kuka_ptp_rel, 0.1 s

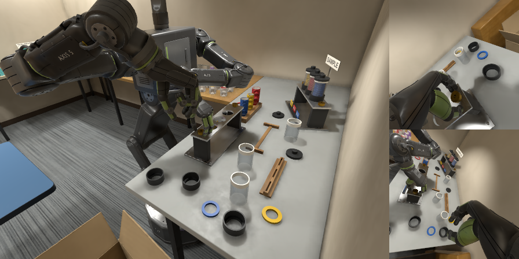R joints 130 81 -110 97 124 -82 -43, 403 -372 363, -1 0 -100, 46 89 0, 18, tips 15 30 124, 24 63 125, 6 63 125, -10 40 66, -21 39 60. L joints 67 -9 -92 115 33 -113 104, 290 -135 150, -1 -1 -100, -99 12 0, 40, tips 15 -19 124, 23 -74 125, 7 -74 125, -10 -40 66, -21 -39 59. Torso joints 463. Base. Camera 683 -686 573, -52 68 -53, 81 58 -6

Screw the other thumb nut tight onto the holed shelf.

R: PTP_REL {A1 0.01, A2 -0.01, A3 0.01, A4 0.07, A5 -0.02, A6 0.02, A7 0.07}
R: GRIP(17.6)
L: PTP_REL {A1 0.36, A2 -0.19, A3 -0.40, A4 0.01, A5 0.46, A6 -0.21, A7 1.45}
